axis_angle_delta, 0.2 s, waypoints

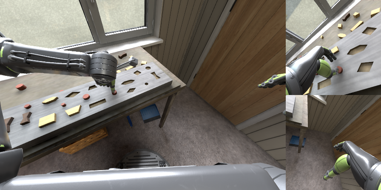R 277 -471 160, 1 0 -100, 99 -16 1, 96, tips 15 -12 123, 21 106 124, 4 106 125, -13 107 122, -28 104 102. L 428 139 81, 5 4 -100, -86 -51 -7, 28, tips 14 -26 124, 24 -69 125, 6 -69 125, -10 -40 65, -21 -39 59. Base. Head -2 51. Camera 95 -5 424, 63 -2 -78, -4 -100 0

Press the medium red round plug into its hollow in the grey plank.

right position: 0.0 0.0 0.0
left position: -0.2 -0.1 -1.1; rotation: 0.66 0.75 -0.10 0.3; gripper: 2.9; thumb: 0.0 0.2 0.1; index: 0.0 0.0 -0.1; middle: 0.0 0.0 0.0; ring: 0.0 0.0 0.0; little: 0.0 0.0 0.0
base: 0.0 0.0 0.0
